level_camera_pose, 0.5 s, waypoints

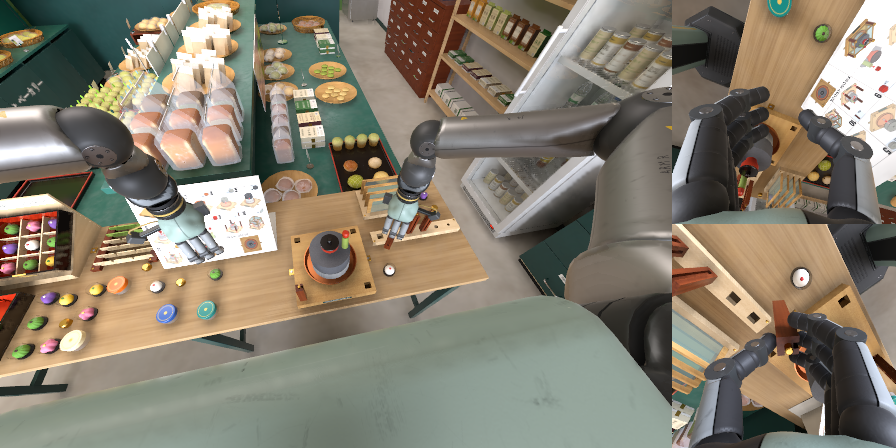R 185 599 378, -2 100 -6, -41 -6 -91, 17, tips 0 -16 145, 23 13 145, 0 19 147, -23 12 145. L -321 495 265, 1 100 -1, -52 1 86, 31, tips 0 25 145, 23 -24 146, 0 -24 146, -23 -23 146. Base. Camera 802, 0 83 55, 100 0 0
R546650344498600494459494409017t500500500i500500500m500500500r500500500 L420624316501600499448501586031t500500500i500500500m500500500r500500500 B500500500

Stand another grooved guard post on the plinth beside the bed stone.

R534651324494600496415493449004t500505498m500494498 Lm500499501r500501500
